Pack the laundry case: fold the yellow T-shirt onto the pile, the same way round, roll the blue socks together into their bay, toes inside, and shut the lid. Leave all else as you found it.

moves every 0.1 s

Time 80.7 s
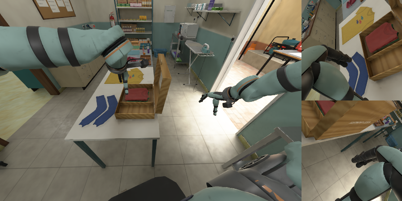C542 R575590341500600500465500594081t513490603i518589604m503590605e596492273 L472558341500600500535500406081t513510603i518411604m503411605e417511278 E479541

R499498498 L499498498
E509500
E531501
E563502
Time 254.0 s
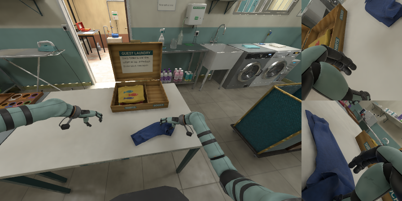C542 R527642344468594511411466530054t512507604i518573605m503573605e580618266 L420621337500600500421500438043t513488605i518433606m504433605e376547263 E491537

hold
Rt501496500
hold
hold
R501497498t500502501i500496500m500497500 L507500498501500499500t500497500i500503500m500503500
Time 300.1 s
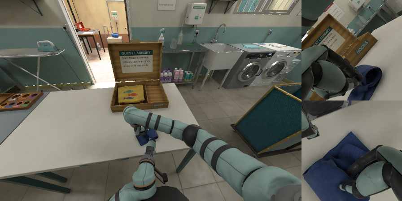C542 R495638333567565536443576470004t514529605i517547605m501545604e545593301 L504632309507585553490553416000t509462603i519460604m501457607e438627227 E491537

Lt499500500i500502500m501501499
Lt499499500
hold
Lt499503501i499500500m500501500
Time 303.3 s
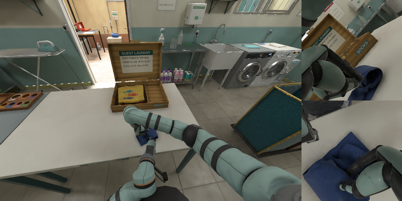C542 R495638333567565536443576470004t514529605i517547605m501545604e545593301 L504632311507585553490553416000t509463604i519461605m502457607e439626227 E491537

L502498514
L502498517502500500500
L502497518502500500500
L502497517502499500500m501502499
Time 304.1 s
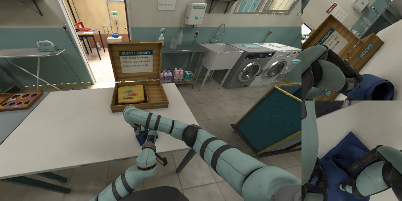C542 R495638333567565536443576470004t514529605i517547605m501545604e545593300 L505632324506582557491557418000t509464604i519461605m503456607e441625238 E491537

L499507508
L499509505
L499509503t501496498i500504498m500505498
L500509501t503480492i498514493m501510495
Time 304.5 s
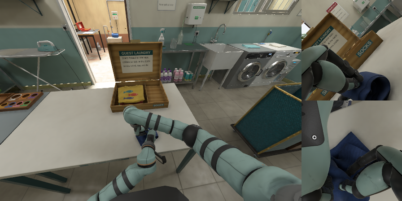C542 R495638332567565536443576470004t514529605i517547605m501545604e545593300 L505636327506582557492557419000t509463604i519461604m503457607e440624240 E491537

L500509500t506467481i496522487m502514492
L499508500t508461474i496524483m503516490
Ri499473485 L499507500
Rm503489494 L500505499i497520485
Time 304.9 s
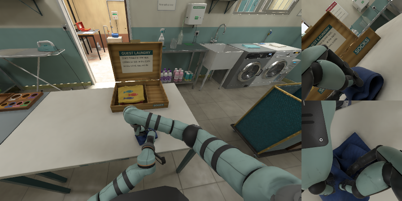C542 R495638333567565536443576470004t515530604i517548605m501544603e545593300 L505641328506582557492557419000t510457602i517469601m502457606e440624239 E491537

Lt508466475i497518486m502517489
Ri499472484m502488494
hold
Rt504542473 Lt509465476i497517487
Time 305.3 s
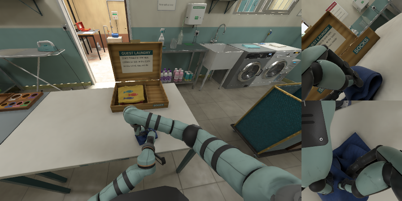C542 R495638333567565536443576470004t516529605i518547605m507545604e545593300 L505641328506582557492557419000t510457602i516469600m503457606e440624239 E491537

hold
hold
Lt509465475
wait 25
Rt503541474i498473485m497488494
Rt501531484i499482491m497493496
Rt498510496i500497498m498502500
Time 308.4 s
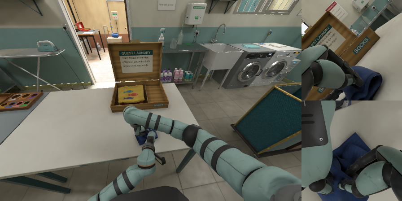C542 R495638333567565536443576470005t516529605i517548605m505545604e545593300 L505641328506582557492557419000t510456603i517468601m503456606e440624239 E491537

Rt497495500i500507500m499510501
Rt497493500i501508500m499511501
Rt496492500i501507500m498509501
Rt497494499 L500499500
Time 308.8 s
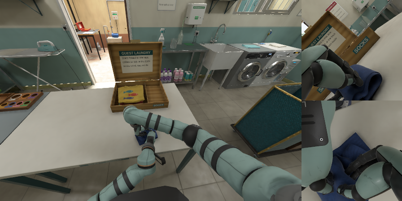C542 R495638333567565536443576470021t513523605i518557605m503557605e545593301 L505641328506582557492557418000t510456603i517468601m503457606e440624239 E491537

Rt499498500m499500500
R500498499t500498500i500502500m500501500
R497496498499500502500t501500500i499500500
R493494497498501503500
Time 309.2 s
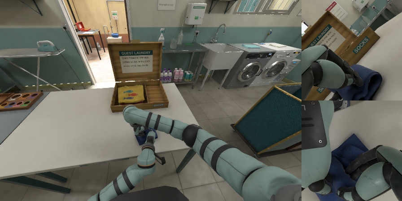C542 R494637332566566535441575469024t512521604i518558605m503558605e545593301 L505641328506582557492557418000t510456603i517468601m503457606e440624239 E491537

R491492497498501504500
R490491497497501506500e499494504
R491490498496502507500e502491506
R494488499496502508500t500496500i500503500m500503500e505493506
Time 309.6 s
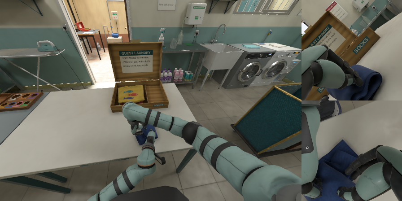C542 R490634331561574530434568467024t513521604i517558605m503558605e545590302 L505641328506582557492557418000t510456603i517468601m503457606e440624239 E491537

R498487500496502510500t500490500i500509500m500509500e510497504
R502488501494502512500t500487500i500512500m500512500
R504487503493502513500
R506486505494502514500
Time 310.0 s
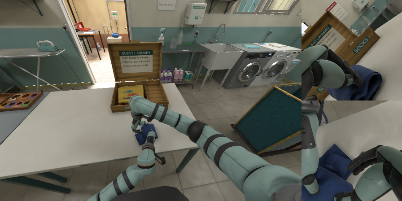C542 R490629332546586521422551464047t513509604i517569605m503570605e550590303 L505641328506582557492557418000t510456603i517468601m503457606e440624239 E491537

R508488506494502514500
R509489507493502514500
R509492507493502514500
R509494506494502515500
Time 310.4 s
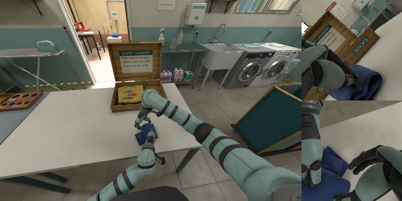C542 R493625335526596511412528462050t513508604i517570605m503571605e558592302 L505641328506582557492557418000t510456603i517468601m503457606e440624239 E491537

R511497505494501515500
R513499505494501515500
R514501505493502515500
R515502505493502515500e510513488
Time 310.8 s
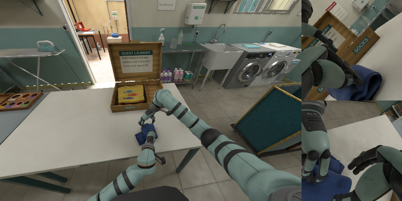C542 R498626338502600501407503463050t513508604i517570605m503571605e565597298 L505641328506582557492557418000t510456603i517468601m503457606e440624239 E491537

R516503506494501516500
R517505505494501515500
R517506504495502514500
R516507503495502513500
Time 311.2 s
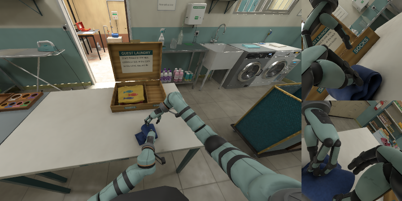C542 R505628340479597492409478466050t513508604i517570605m503571605e570602293 L505641328506582557492557418000t510456603i517468601m503457606e440624239 E491537

R513506502496501510500
R510504502497501507500
R505502501
hold
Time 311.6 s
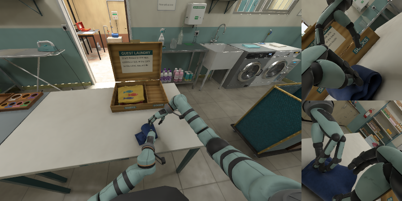C542 R509630341470595489411468468050t513508604i517570605m503571605e572604291 L505641328506582557492557418000t510456603i517468601m503457606e440624239 E491537

hold
hold
R498501498
R498505498
R498509497
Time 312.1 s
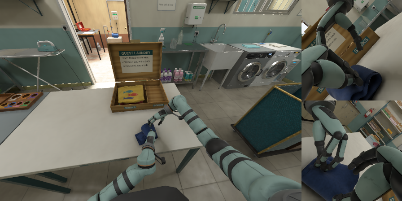C542 R508632340471595489411468468050t513508604i517570605m503571605e571604291 L505641328506582557492557418000t510456603i517468601m503457606e440624239 E491537

R497512497
R497514497
R497515497
R497513497
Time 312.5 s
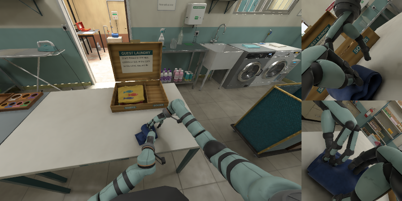C542 R507639340470595488411468468050t513508604i517570605m503571605e569606289 L505641328506582557492557418000t510456603i517468601m503457606e440624239 E491537

R498512497
R498509497
R498507497
hold
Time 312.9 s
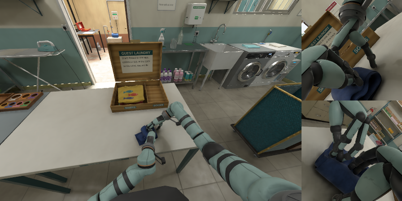C542 R506644339471595489411468468050t513508604i517570605m503571605e568607288 L505641328506582557492557418000t510456603i517468601m503457606e440624239 E491537

Rm501500500
Rt500504500i500498500m501497500
Rt500505500m500498500
R499500499t501519498i500489499m500494499
Rt500503500i500497500m500496500
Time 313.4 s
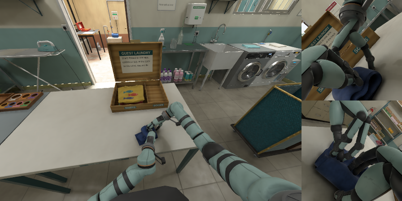C542 R506644339470595489411468468036t513518604i517565605m503567605e567607288 L505641328506582557492557418000t510456603i517468601m503457606e440624239 E491537

R500499499t501515498i500489499m500493499
Rt499493501i501501500m500499500
Rt500499501i501498500m500498500
Rt500502500i500496500m500499500
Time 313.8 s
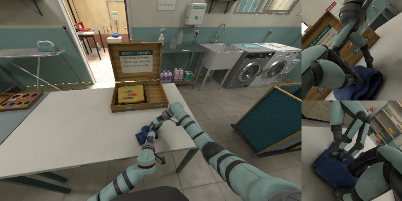C542 R506644339470595489411468468034t513517604i518564605m503565605e567607288 L505641328506582557492557418000t510456603i517468601m503457606e440624239 E491537

R500500499t502522494i499485497m500493499
Rt504535486i499476493m500488497
Rt503530486i499477492m500488497
Rt503521489i500480492m500490497
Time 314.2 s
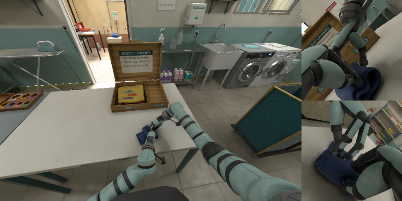C542 R506644339470595489411468468007t514537600i517555604m503557603e567607288 L505641328506582557492557418000t510456603i517468601m503457606e440624240 E491537

Rt503521488i500478491m501489497
R500501500t503522487i500476490
Rt503525485i498475489m500488496
R500501499t503526484i497475489m500487496
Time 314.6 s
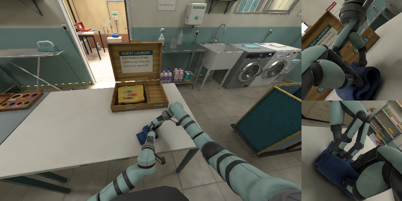C542 R506644339470595489411468468005t514537600i517554604m503555604e567607288 L505641328506582557492557418000t510456603i517468601m503457606e440624240 E491537

Rt504527483i499474488
R500502499m501487495
Rt504528482i499473487m500486494
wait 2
R500502499i498473487
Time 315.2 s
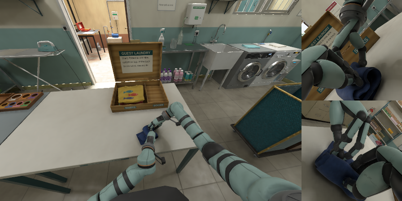C542 R506644339470595489411468468004t514537601i518553605m503554604e567607288 L505641328506582557492557419000t510456603i517468601m503457606e440624240 E491537

Rt504529482
hold
Rm501486494
Rt504529481i498472486
L500497499
L500493498
L499490497
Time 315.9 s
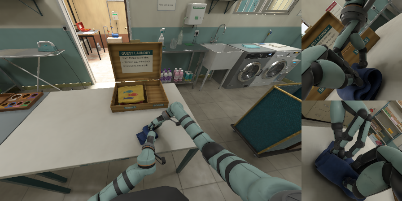C542 R506644339470595489411468468004t514537601i518554605m503554605e567607288 L505640328506582557492557418000t510456603i517468601m503457606e440624240 E491537

L499486495
L500485493e500500499
L500486492e500500498
L500488490e500501495
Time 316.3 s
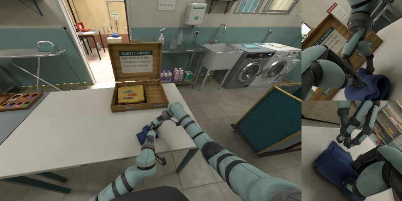C542 R506644339470595489411468468004t514537601i518554605m503554605e567607288 L505635325506582557492557418000t510456603i517468601m503457606e440625238 E491537

L499491488t504489494i500501500m501508496e499502493
R499500499501499498500 L497494486t503492496i500499500m500507496
R499496499502499495500 L495495484t502507503i501490503m499502499
R498491498503499492500 L493495481t501506503i501492502
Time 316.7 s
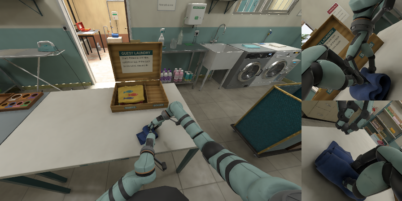C542 R506643339473596490410471466004t514537601i518554605m503554605e567607289 L503632319506582557492557418000t510458603i517465602m502456606e438626234 E491537

R496488497504499489500 L492496479500501500500t502498499i501498500m500504498
R494486496505499488500 L491497477t501506502i502495502m501502499
R493485496505498487500 L490497476t501506502i502495502e487501484
R492486495505498487500t504530480m501486494 L490498479t501503501i502496502m501503499
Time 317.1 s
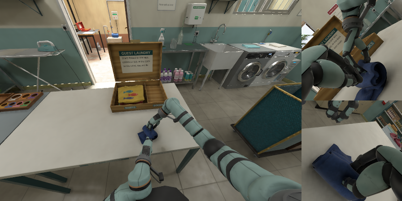C542 R505638338491600496407490463004t514537601i518553605m503553604e568604291 L500630309507582557491557419000t510458604i518463602m502455607e433626226 E491537

R491487495505498487500e493493508 L492499483t500506501i502495502m500502499
R490488494505498487500i498472486 L495499488
R488489493505498488500 Lt500503501i502497501
R488491493505498488500i498472486 Li501499501
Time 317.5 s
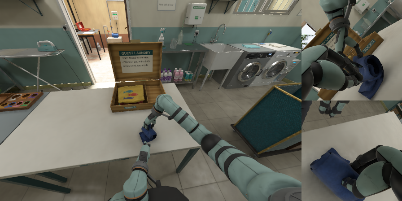C542 R502634336509600503408509461004t515536602i518552605m505553605e566601295 L497630304507582557491557419000t510459603i520460603m502455607e431626221 E491537

R488493492506498487500 Lm500502499
R487493492506499487500t504532479m499486494
R486495492506499488500 L499499499t499503500i500499500
R485497491506498488500i498472486 Lt500503500
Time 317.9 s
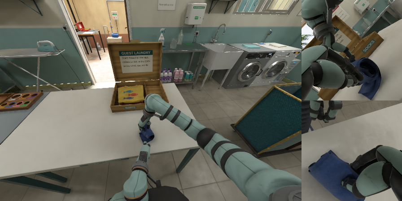C542 R496631333530594514414533461004t515535602i518552605m504552605e560596299 L497631304507582557491557418000t510459604i520461604m502456607e431626221 E491537

R485498490505498487500t504533478
R486500491506498487500i498472485 Lt500502501
R486501492506498488500t504534478m501487494 Lt500500501i500499500m501502499
R487503491506498488500
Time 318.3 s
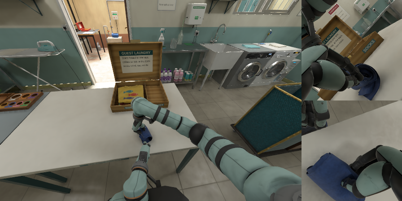C542 R490631330547585523424552462004t514535602i518551605m503551605e551592302 L497631304507582557491557418000t510459603i520460603m502456606e431626221 E491537

R488505492506499488500i498472485 Lt500501501
R488506492506499488500m500486493 Lt500502500
R488507492507498488500t504535477 Lt500505501i501498501m500501500
R490507493506498489500
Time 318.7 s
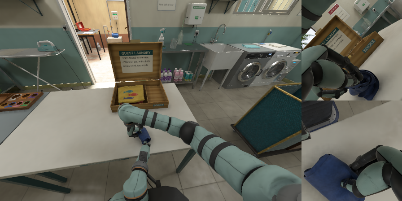C542 R485634328562572532436569467004t514534603i518550605m504551605e540589302 L497631304507582557491557418000t510459604i520460603m502456607e431626221 E491537

R493506495504498492500i498472485 Lt500502500i500500501m500502499
R496504496503499495500
Rt505536476 Lt500501500
hold
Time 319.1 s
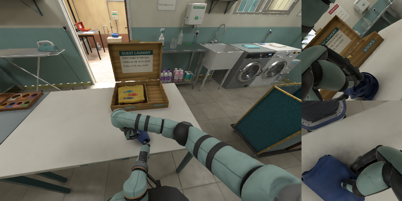C542 R483636326567565536443576469004t514534603i518550605m504550605e535589301 L497631304507582557491557418000t510460603i520460604m502456606e431626221 E491537

hold
hold
hold
R501499500
hold
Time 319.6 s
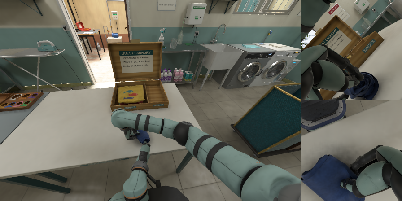C542 R483636327567565536443576469004t514534603i518550605m504550605e535589301 L497631304507582557491557418000t510460603i520460604m502456606e431626221 E491537

R501498499
hold
hold
R501499499
hold
hold
Li500500499
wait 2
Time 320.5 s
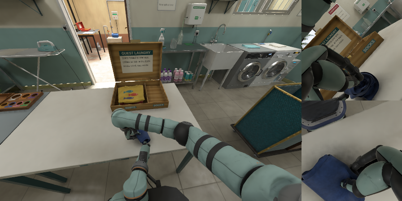C542 R483636326567565536443576469004t514534603i518550605m504550605e536589301 L497631304507582557491557418000t510460603i520460604m502456606e431626221 E491537

Lt500500501m501502499
Li500501500
hold
Lt500501500i499500500
Lt500504501i499499501m500501500
hold
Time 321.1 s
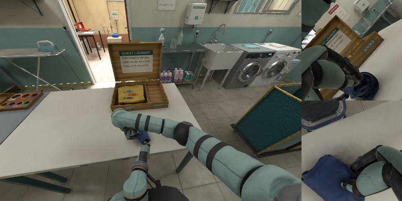C542 R483636326567565536443576469004t514534603i518550605m504550605e536589301 L497631304507582557491557418000t510461604i520459605m502456607e431626221 E491537

Lt500502500i500501500
Lt500502500i500500499
hold
Lt500501500
Li500501500m500502499
Lt501500500
hold
Lt500501500
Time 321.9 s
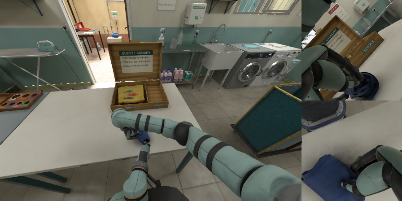C542 R483636326567565536443576469004t514534603i518550605m504550605e536589301 L497631304507582557491557418000t510461603i520460604m502457607e431626221 E491537

Li500499500
Li500499500
Li500501500
Lt501500500i500501500m501502499
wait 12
Lt500500501
Lt500500501
hold
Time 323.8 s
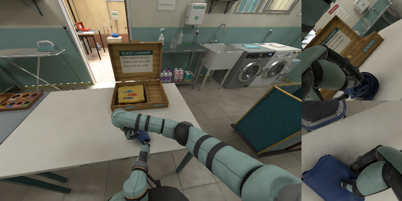C542 R483636326567565536443576469004t514534603i518550605m504550605e536589301 L497631304507582557491557418000t510461604i520460604m502457607e431626221 E491537

Lt500501500i500499500m500501499
Lt500502500
hold
Lt500501500i500501500
hold
Lm501502499
hold
hold
hold
hold
hold
hold
Li499500500
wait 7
Lm500501500
hold
hold
hold
Lt500501500
Li501500500
hold
hold
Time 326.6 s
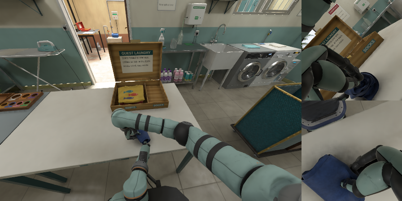C542 R483636326567565536443576469004t514534603i518550605m504550605e536589301 L497631304507582557491557418000t510461604i520460604m502456607e431626221 E491537

Lm500502499
hold
Li499501500
hold
Li499501499
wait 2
Lt500499500
hold
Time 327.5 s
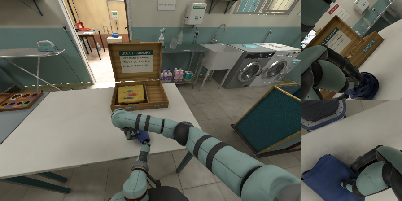C542 R483636326567565536443576469004t514534603i518550605m504550605e536589301 L497631304507582557491557418000t510462604i519460604m502457607e431626221 E491537

L500498503
L498497507
L497496511t501500500
L496496515
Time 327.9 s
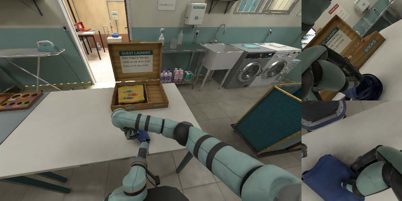C542 R483636327567565536443576469004t514534603i518550605m504550605e536589301 L496630308507582557491557418000t510461604i520460604m502457607e431626224 E491537

L495497517
L495497516500499501500
L496497514
L497498513500499500500e498498512
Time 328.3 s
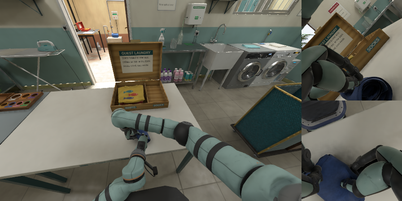C542 R483636326567565536443576469004t514534603i518550605m504550605e536589301 L494629316506582557491557418000t510461604i520460604m502457607e431626229 E491537

L498501511
L498504509
L498507507
L498510505t501494498i499506498m501504498
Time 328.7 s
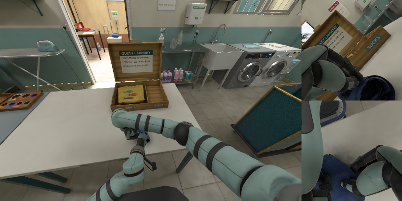C542 R483637326567565536443576469004t514534603i518550605m504550605e536589301 L493632320506582557492557418000t510461604i520460604m502457607e430625232 E491537

L499510502t503478490i497516493m501510495
L500510501t506466478i495523486m502515491
L500510500t507464475i495524484m503516490
L500509500i497522484
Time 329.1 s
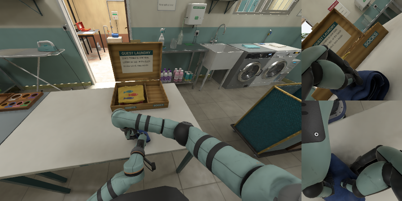C542 R483637326567565536443576469004t515534603i518551606m504550604e536589301 L493637321506582557492557418000t511453601i517467602m503458606e430625232 E491537

L500507500t507470478
Rm500487494 L500505500
L500503499t507472479i496520485m502516490
Ri498471484
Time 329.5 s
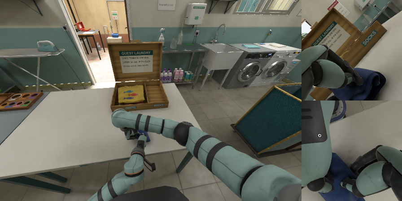C542 R483637326567565536443576469003t515534603i517551606m502548604e536589301 L493639321506582557492557418000t511451600i517466602m503458606e429625231 E491537

Rt504537476
L500500500i496520486
Ri498470484
Rt504537475m502487494
hold
Rt504537475i498469483
Li496522484
hold
hold
hold
Li496521485
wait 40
Rt504536476i498470484
Rt501524487i499480490m501493496
Rt498502498i500495497m501503499
Rt497489501i500505499m501508501
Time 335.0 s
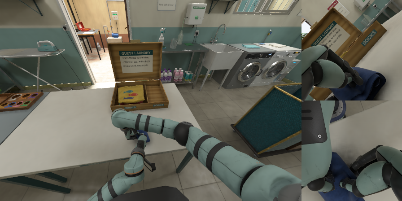C542 R483637326567565536443576469007t516532604i518552606m503551604e536589301 L493640321506582557492557418000t511450600i517467602m503459605e429625231 E491537

Rt497488501m500508501
Rt497488501i500505500m500507501
Rt497491500m500503500
Rt499498500m500501500
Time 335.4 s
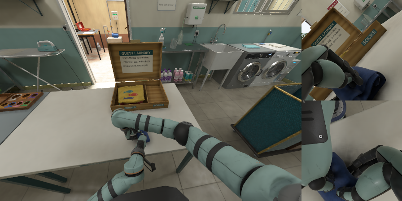C542 R483637326567565536443576469025t513520605i518558605m503558605e536589301 L492640321506582557492557418000t511450600i517467602m503459605e429625231 E491537

R500498499t500498500i500504500m500502500
R498496498499500502500i500505500m500503500
R495493498498500504500t501498500m500504500
R493491498497501506500t500495500i500504500m500505500e500502499
